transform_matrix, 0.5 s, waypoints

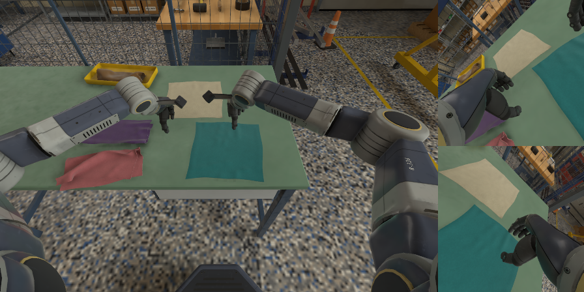R 624 -54 947, -4 0 -100, 100 8 -4, 52, tips 15 13 124, 21 80 126, 4 81 125, -13 81 122, -27 83 109. L 603 177 953, 0 0 -100, -100 5 0, 52, tips 15 -14 124, 21 -80 125, 4 -80 125, -12 -81 122, -28 -82 110. Base. Head 0 52. Camera 111 -4 1454, 61 0 -79, 0 -100 0
right matrix: -0.081 0.996 -0.037 0.624 0.997 0.081 -0.002 -0.054 0.001 -0.037 -0.999 0.947; gripper: 0.052; thumb: 0.015 0.013 0.124; index: 0.021 0.080 0.126; middle: 0.004 0.081 0.125; ring: -0.013 0.081 0.122; little: -0.027 0.083 0.109
left matrix: -0.050 -0.999 0.001 0.603 -0.999 0.050 0.001 0.177 -0.001 -0.001 -1.000 0.953; gripper: 0.052; thumb: 0.015 -0.014 0.124; index: 0.021 -0.080 0.125; middle: 0.004 -0.080 0.125; ring: -0.012 -0.081 0.122; little: -0.028 -0.082 0.110
base: 0.000 0.000 0.000
head: -0.001 0.909

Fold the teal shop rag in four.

right matrix: -0.081 0.996 -0.036 0.624 0.997 0.080 -0.005 -0.051 -0.002 -0.036 -0.999 0.947
left matrix: -0.049 -0.999 -0.003 0.602 -0.999 0.049 -0.003 0.181 0.003 0.002 -1.000 0.953
base: 0.005 -0.019 0.000
